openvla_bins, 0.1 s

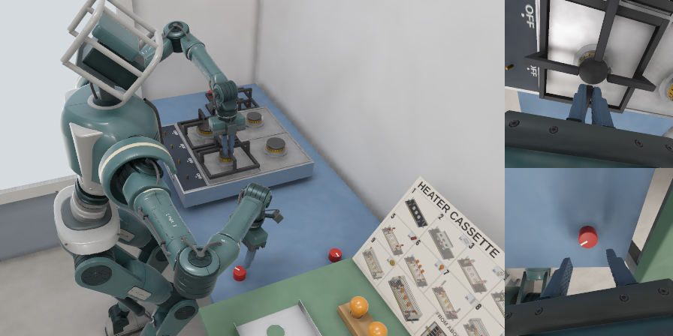R -35 246 1266, -23 83 50, 62 52 -59, 54. L -80 -61 1530, 1 84 54, 91 -23 34, 10. Base. Camera 1066, 6 -78 -62

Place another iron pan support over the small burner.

128 128 128 128 128 128 124 129 130 129 131 126 130 0 128 128 128
